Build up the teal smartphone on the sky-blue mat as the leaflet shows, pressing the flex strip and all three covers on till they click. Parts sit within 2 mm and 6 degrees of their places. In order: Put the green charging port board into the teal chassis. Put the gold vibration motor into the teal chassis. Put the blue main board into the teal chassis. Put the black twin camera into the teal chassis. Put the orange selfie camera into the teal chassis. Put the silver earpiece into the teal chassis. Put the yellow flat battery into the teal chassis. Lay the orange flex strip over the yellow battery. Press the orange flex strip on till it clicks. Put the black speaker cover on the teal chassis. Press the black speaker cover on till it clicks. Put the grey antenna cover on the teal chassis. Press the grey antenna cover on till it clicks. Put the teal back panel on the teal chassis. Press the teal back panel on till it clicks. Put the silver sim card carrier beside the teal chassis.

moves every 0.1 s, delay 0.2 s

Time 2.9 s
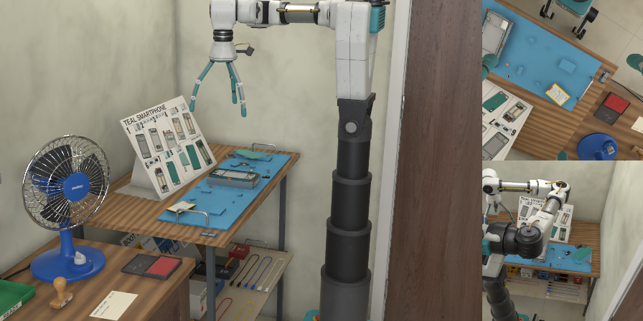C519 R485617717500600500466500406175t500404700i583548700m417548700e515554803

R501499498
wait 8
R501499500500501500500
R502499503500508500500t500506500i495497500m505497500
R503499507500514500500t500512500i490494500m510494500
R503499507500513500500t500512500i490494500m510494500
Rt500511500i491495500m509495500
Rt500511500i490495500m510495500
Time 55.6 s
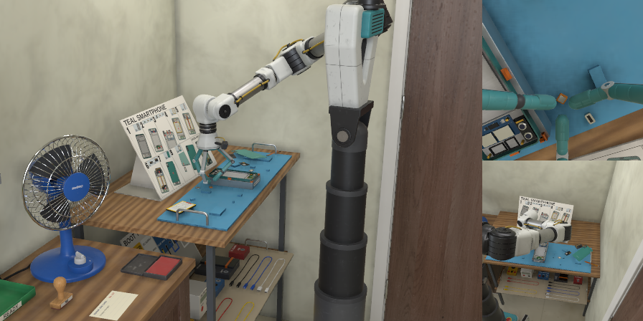C519 R472701766503600498403503474017t500485668i513507667m487507668e548593801

R500505498
R500505498
R501505499
R501505499501501500500
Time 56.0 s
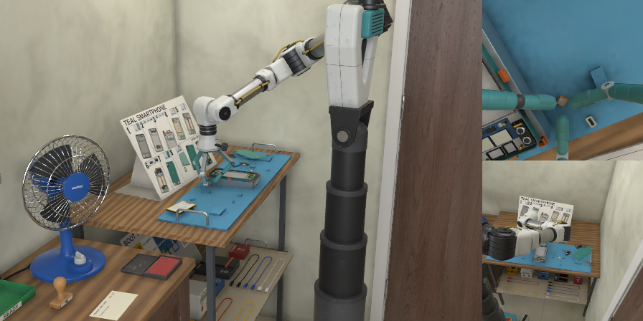C519 R472703766503600498403503474017t500485668i513507667m487507668e548594800

R501505499
R500505499
R500504499500500500500
hold
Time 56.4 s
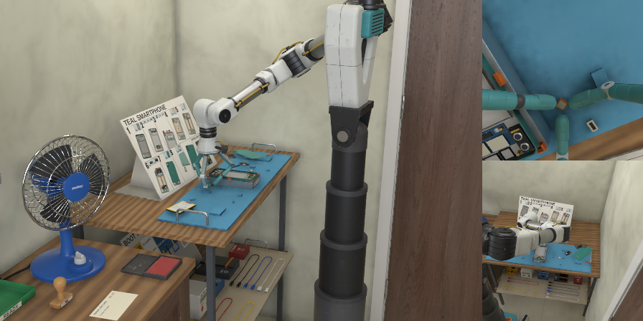C519 R472705766503600499403503475017t500485668i513507667m487507668e547595799

hold
hold
Rt500505500i496498500m505498500
hold
Rt500505500i496498500m505498500
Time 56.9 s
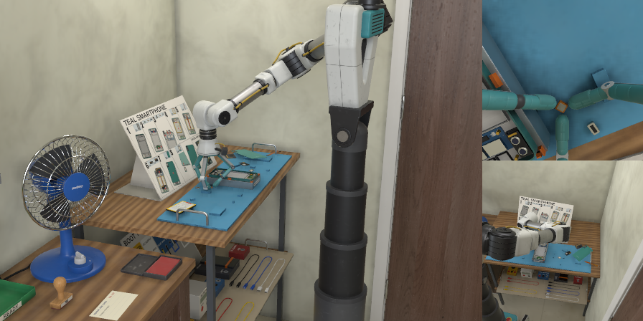C519 R472706766504600499403503475017t500485668i513507667m487507668e547595798

Rt500502500i499500500m501500500
Rt500502498i497498498m503498498
R501500499t500503497i495497496m505497496
Ri495497497m505497497
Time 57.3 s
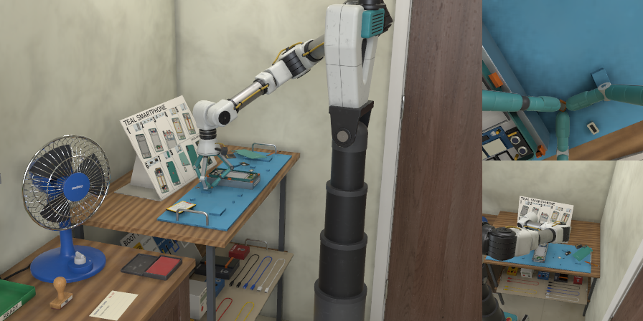C519 R472706766503600499403503475009t500490668i510506668m491505668e547595798

Rt500503498
Rt500504498i494497497m506497497
Rt500505498i493496496m507496496
Rm508496496
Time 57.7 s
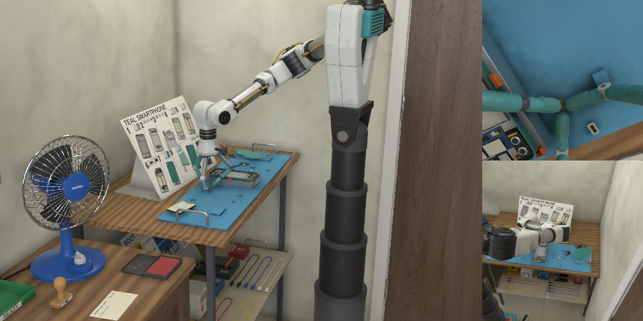C519 R472706766504600499403503475008t500491666i510505667m491505667e547595798

hold
R500499499
R500494499
R500487499500499500500
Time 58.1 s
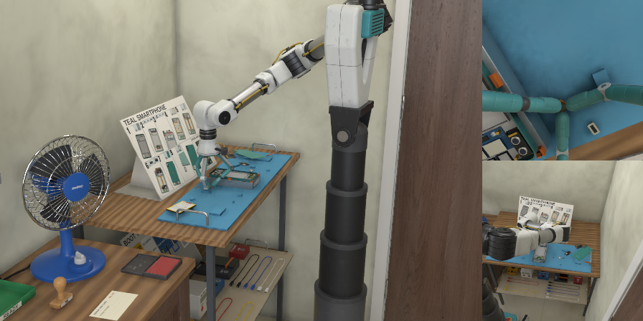C519 R472706766504600499403503475007t500491666i510505667m491505667e547595798

R500476500500494501500
R501468502500487501500
R502468506500474501500
R502474508500461501500e502477513
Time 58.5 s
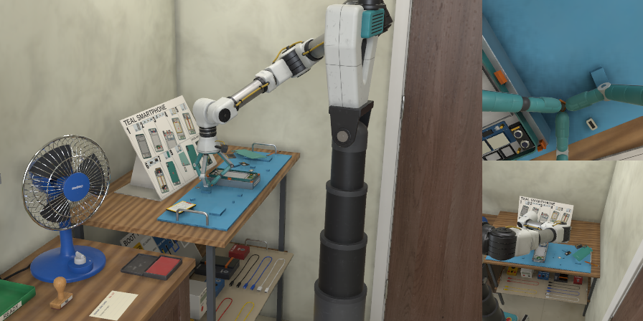C519 R472703766503600499404503473007t500491667i510505667m491505667e548594800

R503484512500447501500e500479511
R503492514499438501500e500480510
R503497516500433501500e502483509
R504498516500431501500e502484508
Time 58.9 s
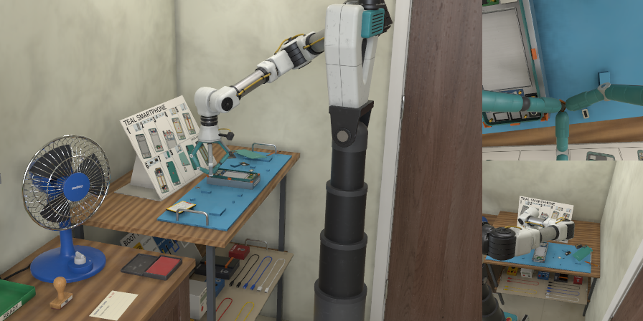C519 R473694769502600500421501438007t500491667i510505667m491505667e549587804

R503498516501430501500e502485507
R503498516501430501500e502485507
R504499516501430500500e503485507
R504499516502430500500e502485506
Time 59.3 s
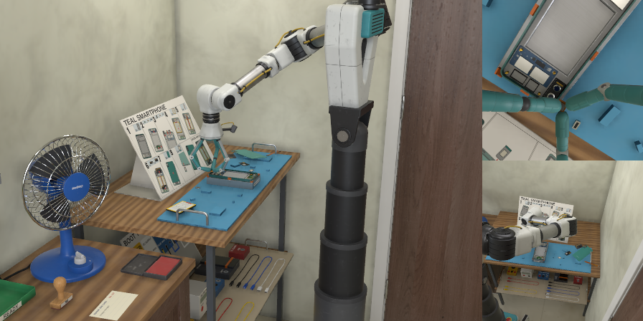C519 R473694775500600501488501401007t500491667i510505667m491505667e549581807

R503499516502432500500e501486505
R502498514502437500500e502487505
R502499511502448500500e501490504
R502500508502460500500e502493503
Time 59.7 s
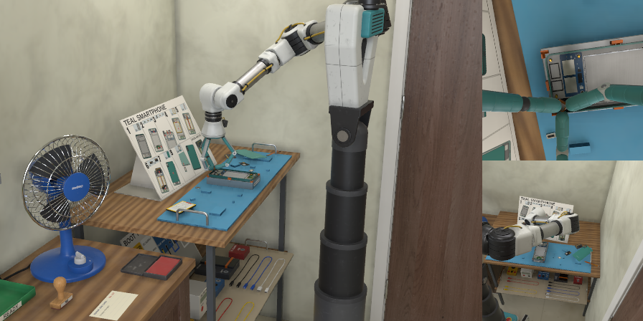C519 R474694781499600502562502422007t500491667i510505667m491505667e549576809

R502502504501475500500e500497501
R501504502500487500500
R501504500500495500500
hold
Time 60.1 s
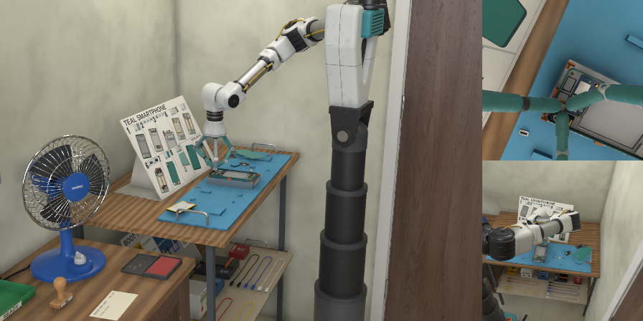C519 R475694784498600503593503463007t500491667i510505667m491505667e550574810

hold
hold
hold
R500501499
R501502499500499500500
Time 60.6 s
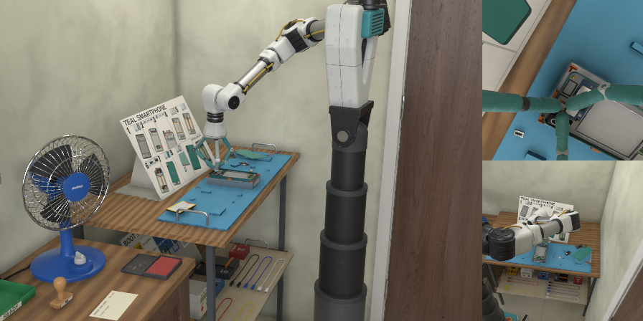C519 R475696785498600503594503467007t500491667i510505667m491505667e549574810

R501504499
R501504498
R501504498
R500504498
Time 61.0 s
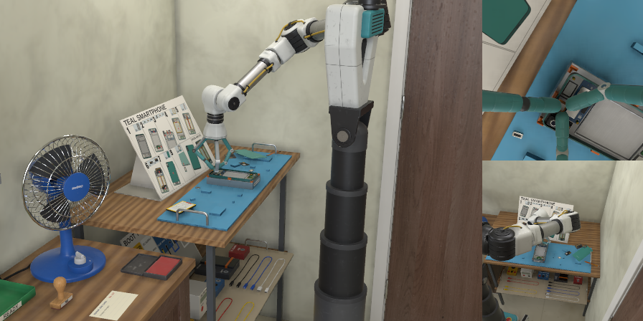C519 R475697785498600503595503467007t500491667i510505667m491505667e549574810

hold
hold
R501499499
hold
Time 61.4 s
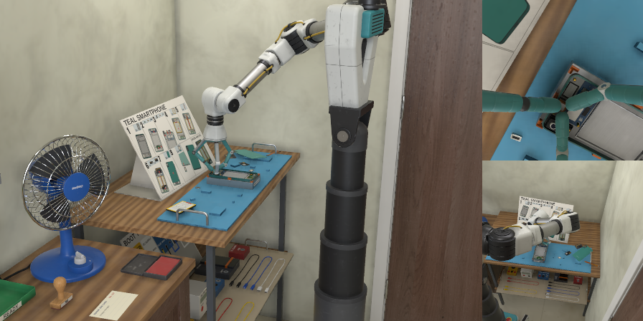C519 R475698784498600503595503468007t500491667i510505667m491505667e549575809

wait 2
Rt500504497i495497497m506498496
Rt500501499i498499499m502499499
Rt500499500i501500500m499500500
Rt500498500i501501500m499501500
Rt500497500i502501500m498501500
